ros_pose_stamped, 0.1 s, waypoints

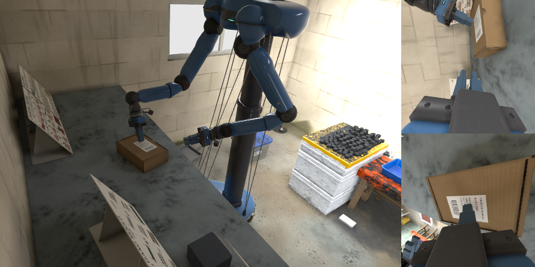R 543 68 944, -11 40 -91, 49 -77 -40, 0. L 326 200 990, 98 2 -18, -18 19 -96, 13. Base. Camera 648 1290 1739, -29 -80 -52, -95 30 8
right_pose: {position: {x: 0.5429, y: 0.0685, z: 0.9438}, orientation: {x: -0.942, y: -0.260, z: 0.001, w: 0.213}}
right_gripper: {position: 0.0000}
left_pose: {position: {x: 0.3258, y: 0.2004, z: 0.9899}, orientation: {x: -0.492, y: 0.591, z: -0.401, w: 0.498}}
left_gripper: {position: 0.0133}
base: {forward: 0.0000, left: 0.0000, turn_left: 0.000}

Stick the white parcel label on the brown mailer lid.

right_pose: {position: {x: 0.5357, y: 0.0800, z: 0.9286}, orientation: {x: -0.942, y: -0.260, z: 0.002, w: 0.213}}
right_gripper: {position: 0.0003}
left_pose: {position: {x: 0.3250, y: 0.2011, z: 0.9897}, orientation: {x: -0.493, y: 0.591, z: -0.401, w: 0.497}}
base: {forward: 0.0000, left: -0.0001, turn_left: 0.000}
